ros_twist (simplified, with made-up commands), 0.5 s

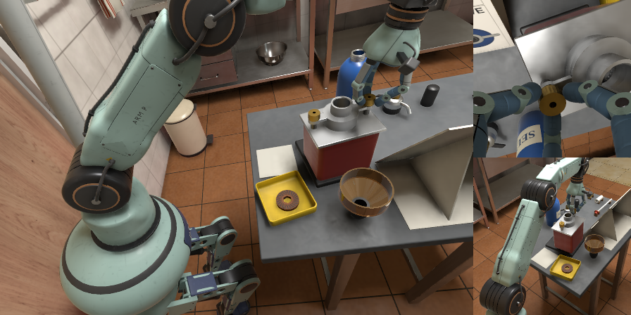R 547 -109 205, -19 5 -98, -46 88 13, 24, tips 0 -20 146, 17 10 147, -17 10 147. Base. Camera 150 -438 583, 15 66 -73, 89 -41 -20

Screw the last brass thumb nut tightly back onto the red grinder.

twist: {linear: {x: 0.000, y: 0.001, z: 0.000}, angular: {x: -0.32, y: 0.08, z: -1.72}}
gripper: {position: 0.005}
thumb: {thumb_x: 0.000, thumb_y: 0.025, thumb_z: -0.016}
index: {index_x: -0.035, index_y: -0.019, index_z: -0.024}
middle: {middle_x: 0.037, middle_y: -0.021, middle_z: -0.026}
cmd_vel: {linear: {x: 0.000, y: 0.000}, angular: {z: 0.000}}
